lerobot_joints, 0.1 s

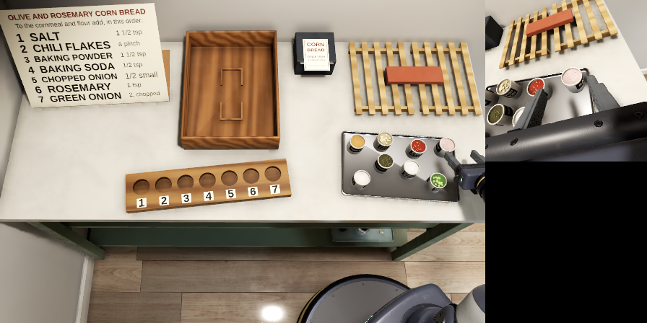R joints 63 29 118 118 31 40, 361 -360 110, 72 -38 -59, -51 -86 -6, 62. Torso joints 512. Base. Camera 319 375 1202, 31 -21 -93, -57 -82 0
{"j1.pos": 62.7, "j2.pos": 29.4, "j3.pos": 117.9, "j4.pos": 118.0, "j5.pos": 31.5, "j6.pos": 40.1, "grip.pos": 57, "t1.pos": 512.4, "forward.pos": 0.0, "left.pos": 0.0, "turn_left.pos": 0.0}

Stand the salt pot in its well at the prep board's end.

{"j1.pos": 57.4, "j2.pos": 33.5, "j3.pos": 116.1, "j4.pos": 136.9, "j5.pos": 26.9, "j6.pos": 26.8, "grip.pos": 57, "t1.pos": 512.5, "forward.pos": 0.0, "left.pos": -0.1, "turn_left.pos": 0.0}
